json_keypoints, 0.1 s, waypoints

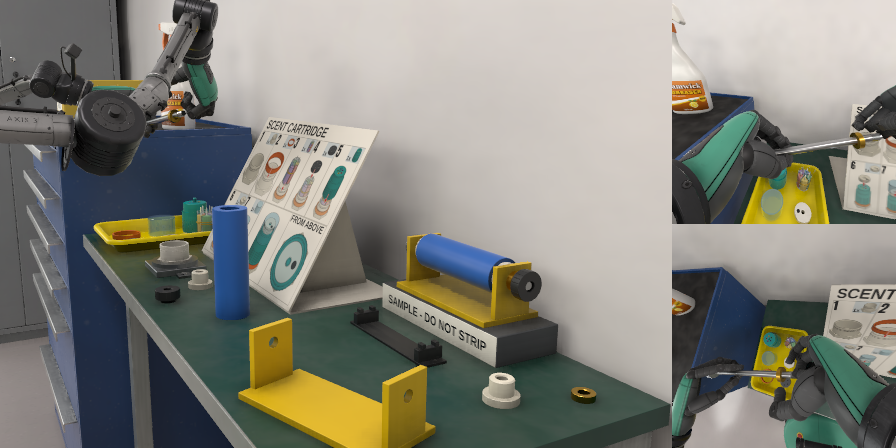R 628 23 286, -32 76 -57, 79 -12 -60, 24, tips 16 19 107, 16 74 108, 6 43 74, -10 41 64, -22 39 59. L 629 145 243, 38 -62 -69, -93 -25 -28, 0, tips 14 -39 124, 21 -52 125, 4 -52 124, -12 -47 121, -27 -57 109. Base. Camera -20 -1241 342, 63 75 -20, 77 -64 0
{"right": {"points": [666.2, -67.9, 354.4, 610.7, 26.1, 299.8, 645.8, 20.7, 273.0], "thumb": [16.3, 19.3, 106.6], "index": [16.5, 74.1, 107.9], "middle": [6.2, 43.5, 73.8], "ring": [-10.0, 41.5, 63.7], "little": [-21.7, 39.1, 59.1]}, "left": {"points": [583.4, 218.6, 326.1, 619.3, 142.1, 240.4, 637.9, 147.1, 245.9], "thumb": [14.1, -38.8, 123.8], "index": [20.6, -51.7, 125.1], "middle": [4.1, -52.0, 123.9], "ring": [-12.3, -47.4, 120.7], "little": [-27.5, -57.1, 108.6]}, "base": [0.0, 0.0, 0.000]}

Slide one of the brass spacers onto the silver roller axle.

{"right": {"points": [665.7, -73.7, 356.0, 610.3, 20.3, 301.3, 645.3, 14.9, 274.6], "thumb": [15.9, 18.9, 106.7], "index": [16.5, 74.2, 107.8], "middle": [6.2, 43.5, 73.9], "ring": [-10.0, 40.4, 65.3], "little": [-21.4, 39.1, 59.2]}, "left": {"points": [583.4, 217.9, 328.6, 618.8, 142.2, 241.8, 638.2, 147.5, 247.7], "thumb": [17.5, -48.3, 120.7], "index": [20.0, -43.2, 121.7], "middle": [4.1, -51.9, 124.5], "ring": [-11.9, -47.6, 120.7], "little": [-27.1, -57.2, 109.0]}, "base": [-0.2, 0.5, 0.000]}
